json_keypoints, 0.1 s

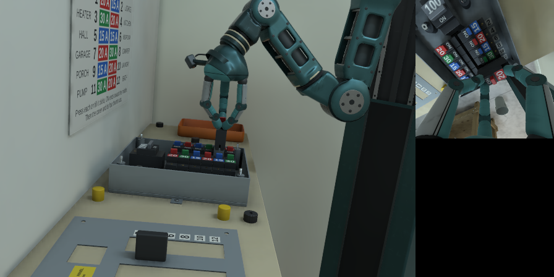R 334 -151 135, -4 -1 -100, -99 17 3, 27, tips 0 -9 152, 41 24 154, -8 4 153. Base. Camera 901 513 300, -61 -76 -23, -79 60 10
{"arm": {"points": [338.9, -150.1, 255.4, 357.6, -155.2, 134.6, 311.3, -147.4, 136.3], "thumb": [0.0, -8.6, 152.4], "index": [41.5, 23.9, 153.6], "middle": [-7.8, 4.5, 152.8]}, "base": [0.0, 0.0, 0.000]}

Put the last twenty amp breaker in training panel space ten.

{"arm": {"points": [339.5, -150.1, 224.8, 350.3, -154.0, 104.3, 318.4, -148.7, 105.6], "thumb": [0.0, -4.6, 150.7], "index": [23.4, 13.5, 150.3], "middle": [-3.1, 1.7, 150.7]}}
